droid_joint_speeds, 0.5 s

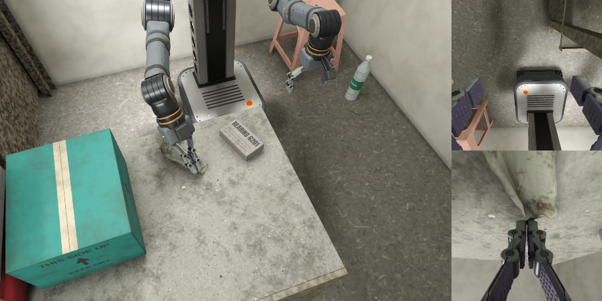R joints 54 15 45 26 -71 -33, 757 -319 816, 51 19 -84, -34 94 0, 1. L joints 45 -16 70 -13 -115 6, 597 96 829, 0 0 -100, 0 -100 0, 106. Torso joints 606. Camera 1212 -388 1590, -52 18 -84, 32 95 1

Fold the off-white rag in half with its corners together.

[0.00, -0.02, -0.01, -0.02, 0.01, 0.01, 1.00, 0.00, 0.00, 0.00, 0.00, 0.00, 0.00, 0.00, 0.000]
